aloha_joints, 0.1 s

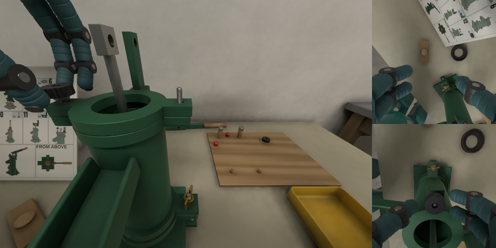R joints 110 16 -72 90 -81 91 -88, 336 131 279, 2 -1 -100, 100 10 2, 38, tips 0 -28 146, 12 27 146, -12 27 147. L joints 129 91 -105 109 -64 90 4, 395 334 373, 0 0 -100, 82 -57 0, 52, tips 0 35 145, 12 -33 146, -12 -35 146. Torso joints 481. Base. Head 0 30. Camera 199 0 310, 87 0 -50, 0 -100 0
[2.249, 1.582, -1.833, 1.895, -1.116, 1.576, 0.076, 0.41, 0.000, 0.035, 0.145, 0.012, -0.033, 0.146, -0.012, -0.035, 0.146, 1.925, 0.275, -1.262, 1.576, -1.413, 1.589, -1.532, 0.30, 0.000, -0.028, 0.146, 0.012, 0.027, 0.146, -0.012, 0.027, 0.147, 0.481, 0.000, 0.000, 0.000, -0.002, 0.525]

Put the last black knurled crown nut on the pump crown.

[2.249, 1.582, -1.833, 1.896, -1.116, 1.577, 0.077, 0.41, 0.000, 0.035, 0.145, 0.012, -0.034, 0.146, -0.012, -0.034, 0.146, 1.960, 0.285, -1.230, 1.559, -1.377, 1.623, -1.542, 0.30, 0.000, -0.028, 0.146, 0.012, 0.027, 0.146, -0.012, 0.027, 0.147, 0.481, 0.000, 0.000, 0.000, -0.001, 0.525]
